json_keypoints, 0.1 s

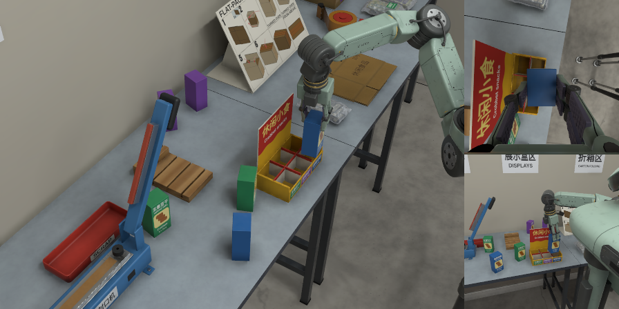R 630 49 1005, 0 -20 -98, -99 -14 2, 45. Base. Camera 127 1309 2098, 38 -63 -68, -85 -53 1
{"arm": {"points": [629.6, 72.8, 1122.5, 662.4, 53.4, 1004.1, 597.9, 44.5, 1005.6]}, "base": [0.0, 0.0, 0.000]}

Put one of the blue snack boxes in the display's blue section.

{"arm": {"points": [641.9, 52.0, 1106.8, 673.3, 25.4, 989.7, 610.3, 24.8, 989.9]}, "base": [0.3, 0.0, 0.000]}
